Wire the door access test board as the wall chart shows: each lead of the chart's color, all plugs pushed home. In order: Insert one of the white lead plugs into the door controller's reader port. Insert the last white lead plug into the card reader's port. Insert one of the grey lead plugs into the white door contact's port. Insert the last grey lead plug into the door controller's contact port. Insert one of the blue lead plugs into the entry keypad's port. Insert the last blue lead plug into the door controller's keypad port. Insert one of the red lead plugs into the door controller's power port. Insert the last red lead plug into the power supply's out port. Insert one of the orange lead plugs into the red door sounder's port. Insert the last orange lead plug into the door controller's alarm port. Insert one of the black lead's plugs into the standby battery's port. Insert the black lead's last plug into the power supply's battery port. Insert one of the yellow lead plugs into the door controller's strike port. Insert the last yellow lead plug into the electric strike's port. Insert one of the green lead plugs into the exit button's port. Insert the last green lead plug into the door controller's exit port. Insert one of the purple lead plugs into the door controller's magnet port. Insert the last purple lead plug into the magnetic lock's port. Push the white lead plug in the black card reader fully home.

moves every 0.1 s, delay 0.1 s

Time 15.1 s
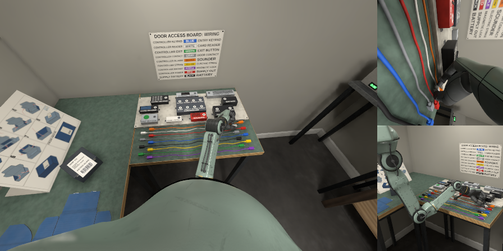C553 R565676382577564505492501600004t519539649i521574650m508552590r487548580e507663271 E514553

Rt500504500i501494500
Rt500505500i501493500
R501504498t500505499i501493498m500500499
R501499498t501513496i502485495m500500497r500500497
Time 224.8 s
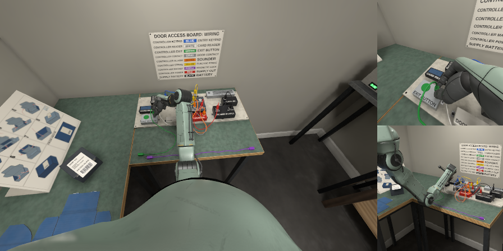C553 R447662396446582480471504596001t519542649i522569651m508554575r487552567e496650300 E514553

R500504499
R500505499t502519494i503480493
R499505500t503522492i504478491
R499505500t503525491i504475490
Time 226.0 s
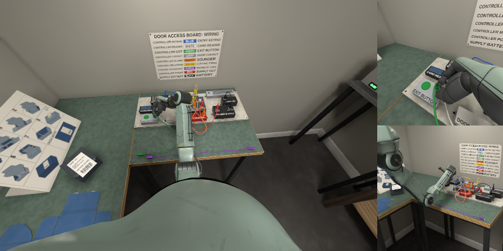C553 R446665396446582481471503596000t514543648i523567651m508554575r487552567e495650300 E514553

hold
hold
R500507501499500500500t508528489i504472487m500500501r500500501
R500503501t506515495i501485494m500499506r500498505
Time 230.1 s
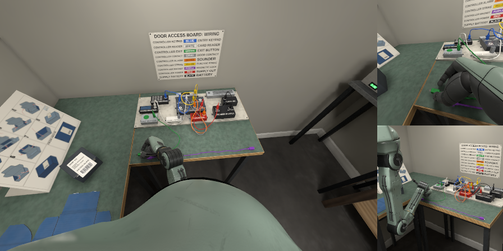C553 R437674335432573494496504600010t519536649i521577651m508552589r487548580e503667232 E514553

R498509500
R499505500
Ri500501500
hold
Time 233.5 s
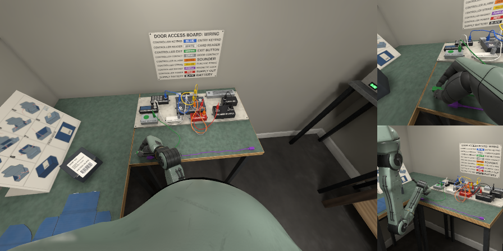C553 R436670335432573495497504600001t519542649i522570651m508554576r487552567e502667234 E514553

R507473513501499494500
R510476521503498487500t503510497i501490496
R512481527504497483500t503512496i501488495
R513485530504497482500t503514496i502486495
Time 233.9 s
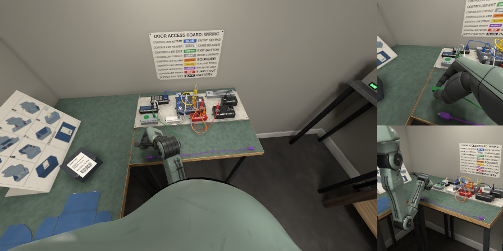C553 R441660344445583496495501600001t521542649i522570650m508554576r487552567e497667251 E514553

R514489530504498481500t502516495i502485495
R514491530504498481500t502518494i503483494
R514492531504498481500t502519494i503481493
R514492531504498481500
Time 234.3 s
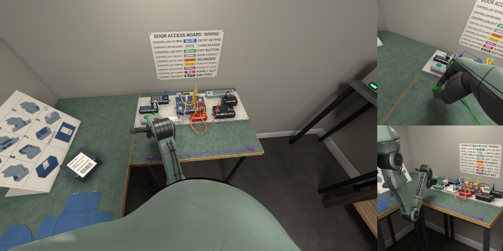C553 R447656356467595500491498600000t521543648i522570650m508554576r487552567e492665265 E514553

R514493531505497482500
R514493530505497482500i503480493
R514493530505498481500
R513493530505498481500
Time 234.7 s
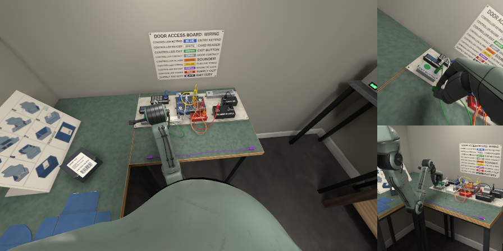C553 R456653371498600506486494599000t521543649i522570651m508554576r487552567e486659282 E514553

R513494530505498482500
R514495530505498482500
R514495530505498482500
R514494530505497481500
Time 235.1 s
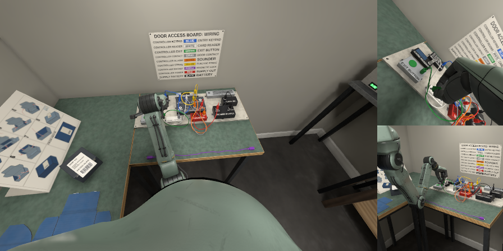C553 R463651383522597511481493598000t521543649i522570651m508554576r487552567e482655288 E514553

R514495531505497481500
R514496531505498482500
R515496530505498482500
R515497530506497482500
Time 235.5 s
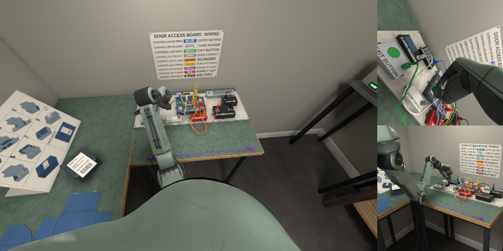C553 R470648397548586517476494597000t521543649i522570651m508554576r487552567e479651295 E514553

R513505527506497483500
R509518520505497484500
R505525512503498489500
R502525505502499495500
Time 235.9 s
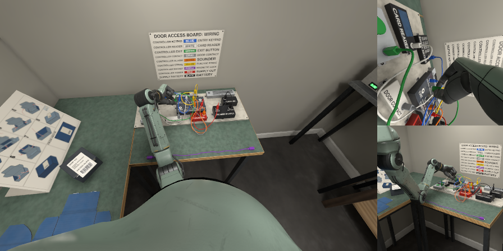C553 R476653408567570524471495596000t521543649i522570651m508554576r487552567e478650296 E514553

R501519501
R500510500t503516495i502483494
R500504500t503510497i501489496
Rt502508498i500491497
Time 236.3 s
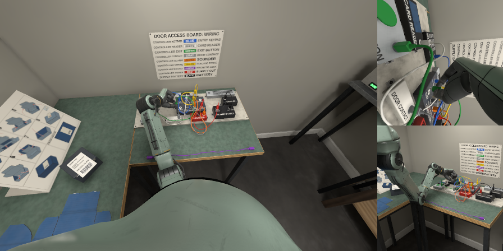C553 R477658409568569525471494595000t521542649i522570651m508554576r487552567e479651294 E514553

Ri501491497
hold
hold
R500502500497500497500
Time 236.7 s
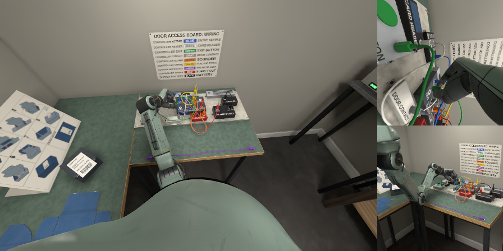C553 R477658409568569525471494595001t522542649i521570651m508554576r487552567e479652293 E514553

R501505500494500495500t501510497
R503504501495500496500
R506501503
R508499503
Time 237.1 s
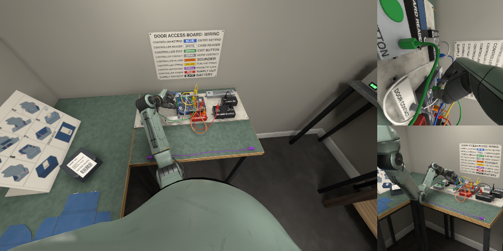C553 R478660409572566521471502596001t522542649i521570651m508554576r487552567e479650295 E514553

R509499503
R509500504
R508501503
hold
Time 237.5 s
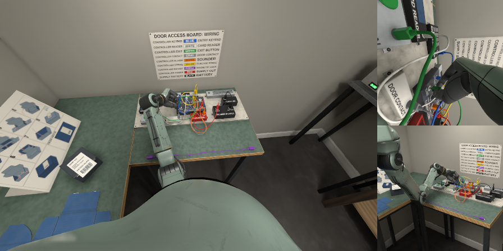C553 R482660411572567521471502596001t522542649i521570651m508554576r487552567e480650296 E514553

R501501500
R500502500
R500504500
R501504500
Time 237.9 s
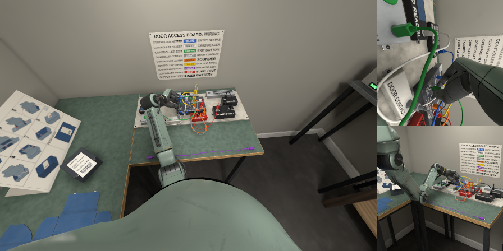C553 R482660411572567521470502596001t522542649i521570651m508554576r487552567e480650296 E514553

R501504499t500509497i502490497
R501504499t500511497i502488496
R501504500t500513496i502485495
R502504500t501515495i503483494
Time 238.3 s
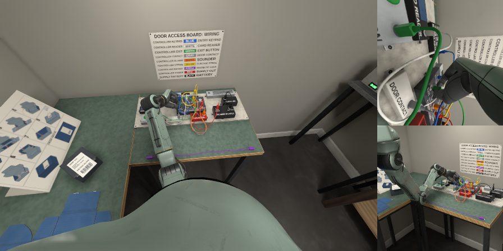C553 R482661411572566521470501596001t521542649i521570651m508554576r487552567e480651296 E514553

Rt501517494i503482493
Rt502519493i504480492
Rt502520493i504479492
Rt502523492i504475490
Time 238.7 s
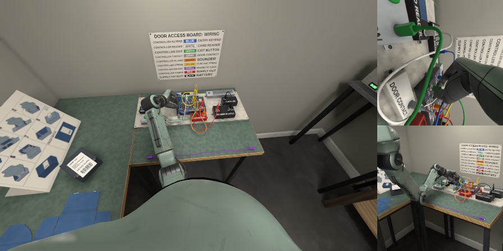C553 R482661411572566522470501595000t521543648i522570650m508554576r487552567e480651296 E514553

R501504499t503526490i505471488
R502504499t504527489i506471487
R502505499i506470487
R503507499
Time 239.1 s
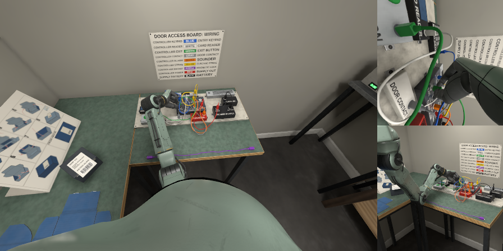C553 R482661411572566522470501595000t520544648i521570650m508554576r487552567e481651295 E514553

R503509498
R504510498
R504511498499500500500
R505513498
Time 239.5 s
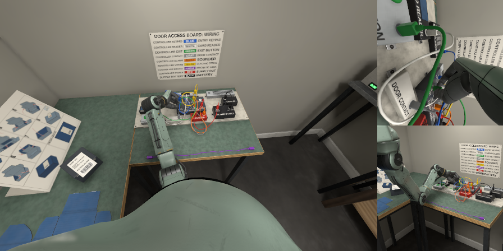C553 R483662411571566523470500595000t520544648i521570650m508554576r487552567e481651295 E514553

hold
R504509498
hold
hold
R502505499t502513496i503484495
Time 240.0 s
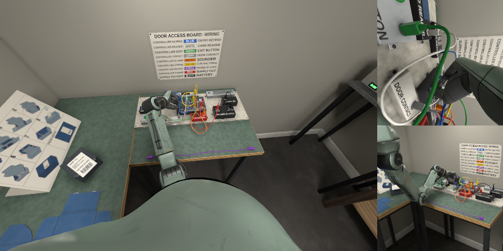C553 R483663411571566523470500595000t520545648i521571651m508554576r487552567e481652294 E514553

R500502500t500499500i500499500
R500502501i500501500
R500502500
Rt500500499i500501500
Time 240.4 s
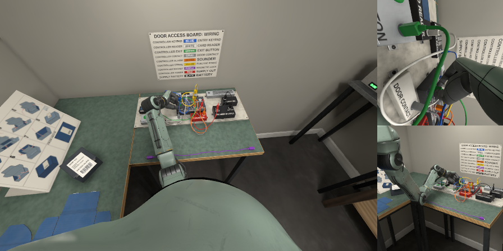C553 R482663411571567522470501595002t520542648i521573651m508554576r487552567e481651295 E514553

hold
Rt500496500i499504499m500500501r500500501
R499499500t500492501i499507499m500500502r500498505
R492492497i499506499m500498508r500499506
R485484495t500496501i500502500m500499505r500499506
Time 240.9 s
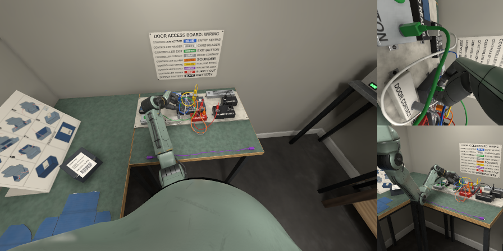C553 R481662410571567521470501595011t519535648i520579650m508553579r487551571e480651295 E514553

R480475493499501503500t500499500m500499508r500499506
R479468492498501507500i500498500m500500506r500498505
R483463492497502512500m500500506r500498505
R489461491496503516500
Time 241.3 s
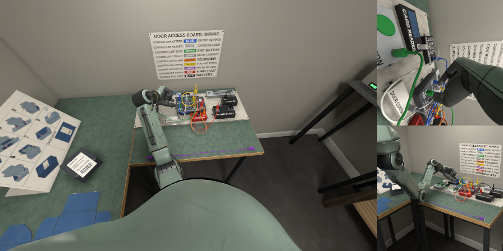C553 R472649407565574519471500596011t519535649i520578650m508552587r487549578e476647299 E514553

R494464485496503518500m500500502
R496470476496503518500
R496484468495503518500
R496498463495503519500
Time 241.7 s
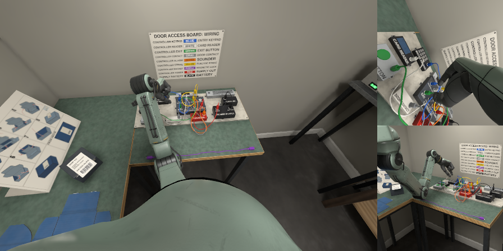C553 R468638396543590513475498597011t519535648i520578650m508552589r487548580e477645303 E514553

R496507462495503519500
R495511462495503518500
R495513462495503518500
R495514461495503519500
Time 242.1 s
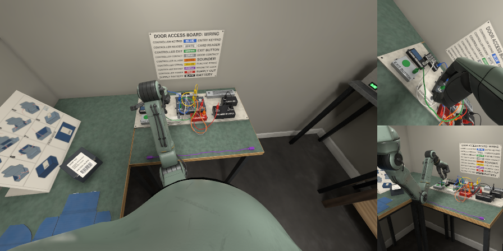C553 R465641381520598507479497598011t519535648i520578650m508552589r487548580e481650297 E514553

R495514461494503519500
R496514462494503518500
R496515462495503518500
R496516462495503519500
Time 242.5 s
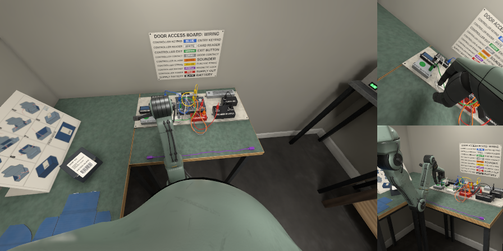C553 R461648362489599500484498599011t519535648i520578650m508552589r487548580e490659281 E514553

R495515462495503519500
R495515462495503519500
R495516462495502518500
R495517462495502518500
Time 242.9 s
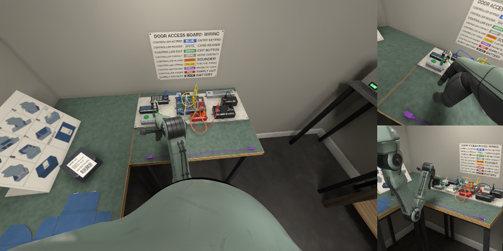C553 R457655345462592495488501599011t519535648i520578650m508552589r487548580e496666260 E514553

R495520464495503519500
R495522468496503517500
R495524480498501511500
R495524492
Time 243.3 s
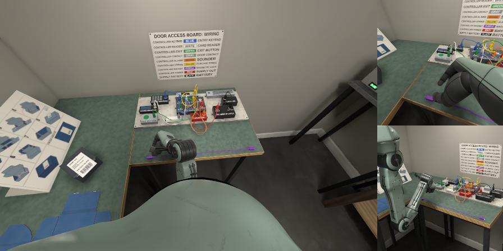C553 R454662332442581492491503600011t519535648i520578650m508552589r487548580e499667240 E514553

R497517499499500501500
R498508500
hold
hold
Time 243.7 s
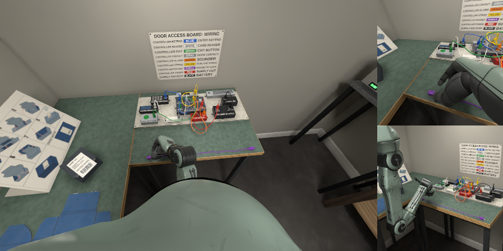C553 R453668331441580491491504599011t519535648i520578650m508552589r487548580e500667232 E514553

hold
hold
R495508500t500501500i500498500
R490516499500501501500t500502500i500497500r500500499
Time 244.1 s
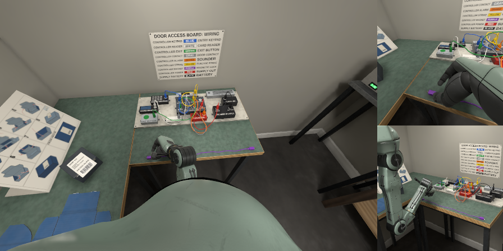C553 R452669331441580491491504599011t519535648i520578650m508552589r487548580e500667232 E514553

R490517498t501507499i501493499m500500498r500500497
R493514499t500500501i500499500m500500501r499500500
R496511500t500499500i500502500r500500501
R498509500
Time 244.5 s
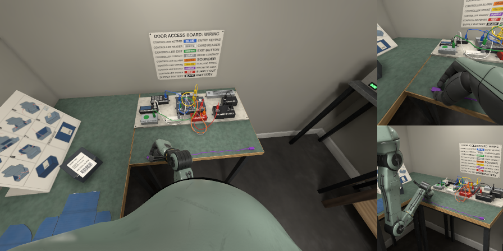C553 R449676331440580492491504600007t520537649i521575650m508552589r486548579e502666228 E514553

hold
R499504499
hold
hold
Rt500505499i500497499m500500498r500500499
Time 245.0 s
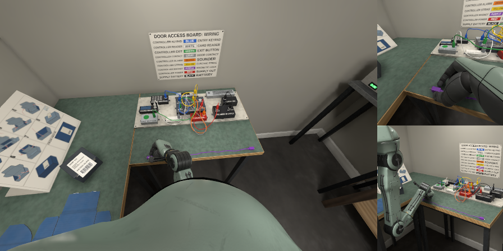C553 R448676331440579492492503600008t520536648i521574649m508552590r487548580e502666228 E514553

Rt500512497i501490497m500500496r500500496
Rt501518495i502484495
Rm500500496r500500496
Rt500514495m500500496r500500497
